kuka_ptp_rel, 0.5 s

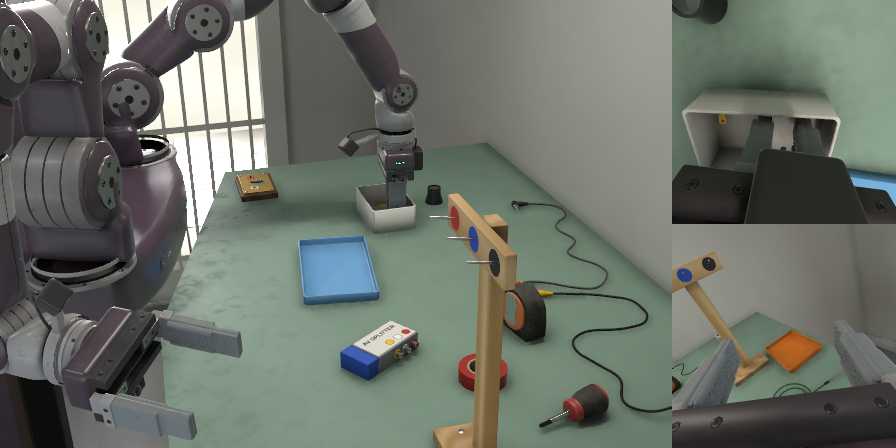R joints 102 -12 82 106 -82 -85 -165, 234 -441 189, 94 -34 -7, -35 -92 -20, 94. L joints 15 51 4 94 -1 31 -11, 487 301 24, -1 0 -100, 6 -100 0, 23. Torso joints 674. Base. Camera 343 -1100 644, 2 91 -42, 100 -4 -4

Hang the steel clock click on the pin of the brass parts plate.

R: PTP_REL {A1 -0.06, A2 -0.05, A3 0.00, A4 0.05, A5 0.06, A6 0.01, A7 -0.02}
L: PTP_REL {A1 0.02, A2 -7.31, A3 -1.60, A4 3.09, A5 0.09, A6 5.84, A7 -0.12}
L: GRIP(0.0)
